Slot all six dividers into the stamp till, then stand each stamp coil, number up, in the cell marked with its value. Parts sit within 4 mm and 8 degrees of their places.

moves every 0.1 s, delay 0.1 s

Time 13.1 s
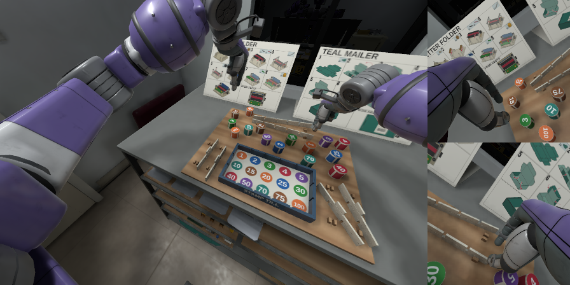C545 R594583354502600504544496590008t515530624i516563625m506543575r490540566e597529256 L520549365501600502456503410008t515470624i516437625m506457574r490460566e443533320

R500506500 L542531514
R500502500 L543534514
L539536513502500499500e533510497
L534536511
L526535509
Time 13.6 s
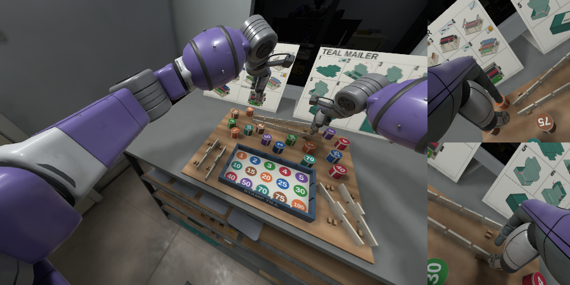C545 R594586354502600504544495590008t515530624i516563625m506543575r490540566e597531256 L542566373502600503456504410008t515470624i516437625m506457574r490460566e463539320

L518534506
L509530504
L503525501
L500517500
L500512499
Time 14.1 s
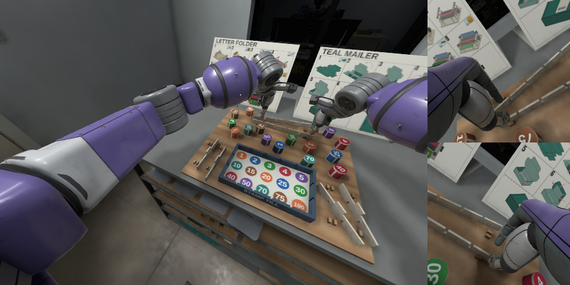C545 R594586354502600504544495590008t515530624i516563625m506543575r490540566e597531256 L551582376502600504456505410008t515470624i516437625m506457574r490460566e472545318

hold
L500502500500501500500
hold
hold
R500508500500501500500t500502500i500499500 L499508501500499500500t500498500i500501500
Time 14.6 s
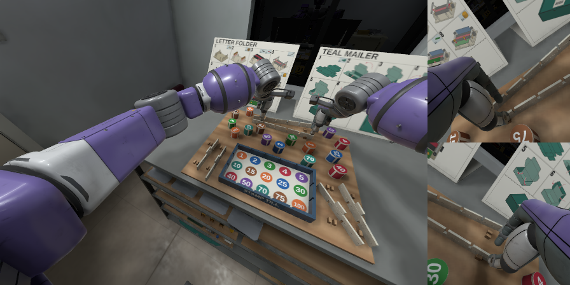C545 R594586354502600504544495590008t515530624i516563625m506543575r490540566e597531256 L551586376502600504455505411008t515470624i516437625m506457574r490460566e472547318

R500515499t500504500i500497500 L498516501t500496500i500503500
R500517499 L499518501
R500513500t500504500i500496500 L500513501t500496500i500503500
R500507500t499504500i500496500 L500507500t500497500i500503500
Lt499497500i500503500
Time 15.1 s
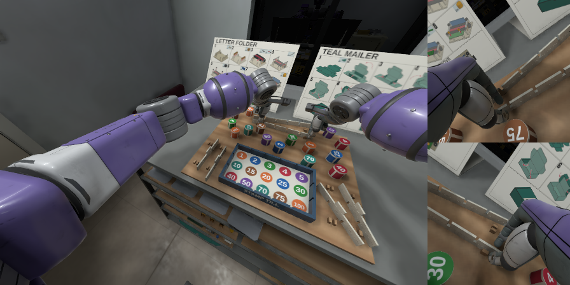C545 R594592354502600504545495589002t515534624i516560625m506543575r490540566e597534257 L551592376502600504456505410002t515466624i516440625m506457574r490460566e472550317

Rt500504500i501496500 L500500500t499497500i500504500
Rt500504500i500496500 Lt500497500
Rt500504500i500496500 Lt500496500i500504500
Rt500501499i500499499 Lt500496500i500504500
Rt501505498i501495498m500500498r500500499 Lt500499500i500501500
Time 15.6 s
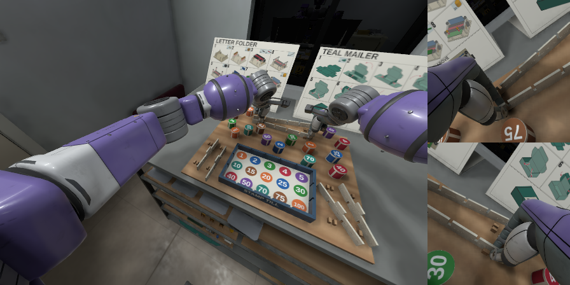C545 R594593354502600504545495589000t515539625i516555626m506543575r490540566e597534257 L551593376502600504456505410000t515462624i516444625m506457574r490460566e472550317

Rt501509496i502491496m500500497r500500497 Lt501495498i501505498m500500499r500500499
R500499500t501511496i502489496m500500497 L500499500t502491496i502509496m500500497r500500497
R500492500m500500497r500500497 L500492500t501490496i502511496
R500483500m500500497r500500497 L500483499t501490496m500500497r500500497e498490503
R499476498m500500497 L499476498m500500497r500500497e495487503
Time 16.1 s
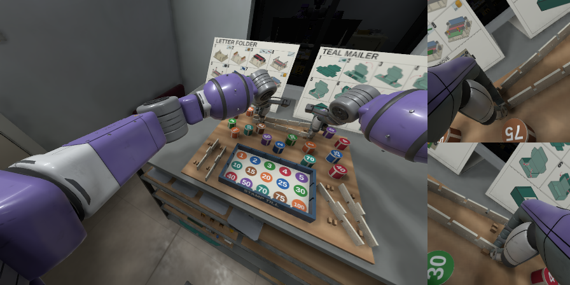C545 R594591354502600504545495589000t515540624i517554625m506543571r490540563e597534256 L550591376502600504456505410000t515460624i517446625m506457572r490460564e471550317

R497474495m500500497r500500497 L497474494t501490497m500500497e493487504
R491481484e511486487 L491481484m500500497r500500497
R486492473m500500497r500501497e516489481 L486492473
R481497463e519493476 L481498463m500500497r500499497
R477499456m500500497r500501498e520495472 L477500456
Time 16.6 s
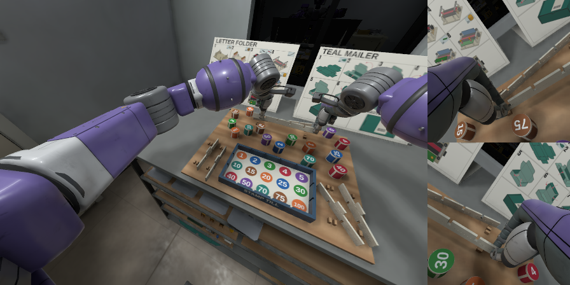C545 R591581347503600505545495589000t515540624i517554625m506544567r490541559e602527251 L547581369503600505456505410000t515460624i517446625m506457568r490460560e465546319

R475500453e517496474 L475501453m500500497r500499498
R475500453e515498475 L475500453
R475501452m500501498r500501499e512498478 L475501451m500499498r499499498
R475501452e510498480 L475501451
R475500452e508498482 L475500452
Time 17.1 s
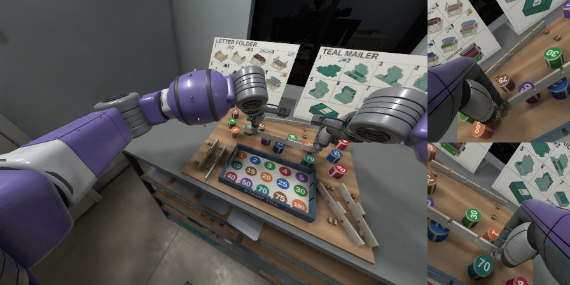C545 R578581322503600505545494589000t515540624i517554625m506544564r490542557e611525237 L534581344503600505456506410000t515460624i516446625m506456564r490458557e448549318

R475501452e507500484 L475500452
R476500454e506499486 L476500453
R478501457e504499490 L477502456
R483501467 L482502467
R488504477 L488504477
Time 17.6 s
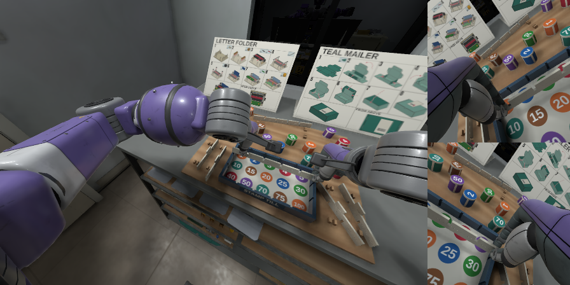C545 R565581297502600505545494589000t515540624i517554625m506545563r490542556e615525229 L522581319503600505456506410000t515460624i517446625m506455564r489458556e439551317

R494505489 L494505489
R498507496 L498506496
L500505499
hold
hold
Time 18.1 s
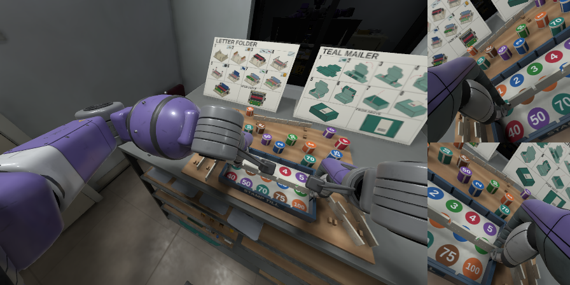C545 R562583291502600504545495589000t515540624i517554625m506545563r490542556e615526228 L519583312503600505456505410000t515460624i517446625m506455564r489458556e438553316

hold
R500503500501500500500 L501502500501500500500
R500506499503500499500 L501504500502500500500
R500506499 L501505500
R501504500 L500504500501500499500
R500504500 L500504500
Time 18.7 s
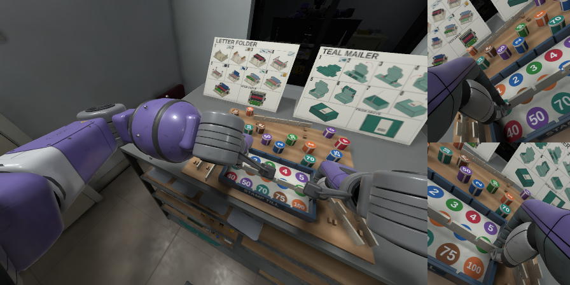C545 R562585291503600507545492589000t515540624i517554625m506545563r490542556e615528228 L519585313503600506456507410000t515460624i517446625m506455564r489458556e438555315

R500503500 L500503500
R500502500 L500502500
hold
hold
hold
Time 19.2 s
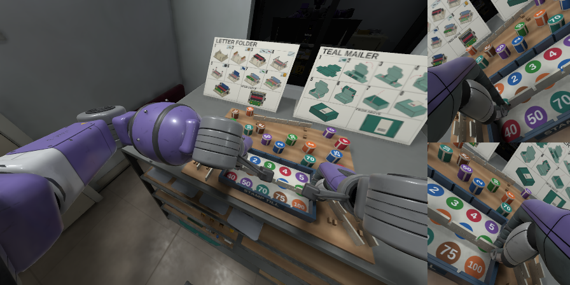C545 R562586291503600507545492589000t515540624i517554625m506545563r490542556e615529228 L519586313503600507456508410000t515460624i517446625m506455564r489458556e437555315

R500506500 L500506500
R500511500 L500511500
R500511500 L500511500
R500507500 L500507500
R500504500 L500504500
